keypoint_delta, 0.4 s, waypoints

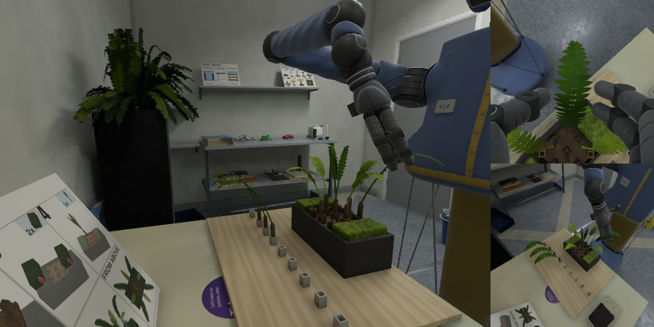R 339 92 536, 37 90 -25, -50 -3 -86, 52, tips 0 -38 176, 15 36 178, -15 36 178. Base. Camera 1132, 0 19 98, 100 2 0

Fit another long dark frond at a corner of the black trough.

R499481500502500504499500496t500499500i500501500m500501500
